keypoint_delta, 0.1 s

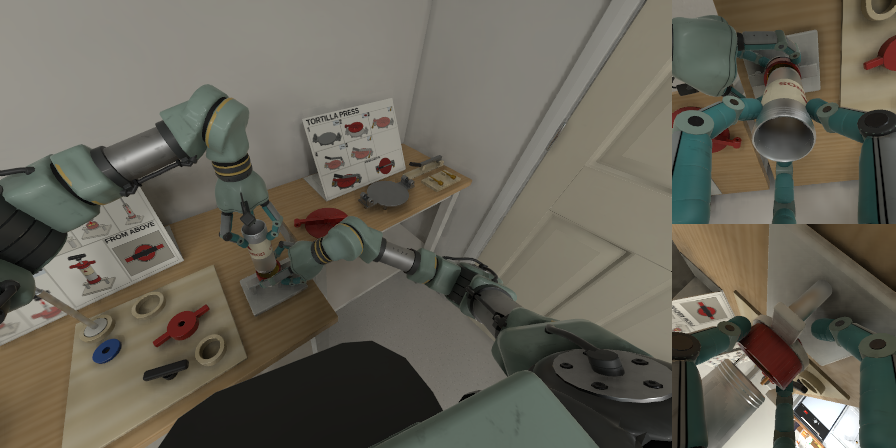R -155 525 361, -78 62 5, 26 39 -88, 64, tips 0 -41 147, 31 18 147, -37 22 147. L -172 375 360, 1 100 0, -60 0 -80, 45, tips 0 30 146, 26 -15 145, -27 -15 146. Base. Camera 576, 0 69 72, 100 0 0

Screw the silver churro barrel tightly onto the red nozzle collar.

R500501499505506486497493514t500520496i499501500m511493499 L500499499509501513491500490t500485494i483510492m517512492 B500500500
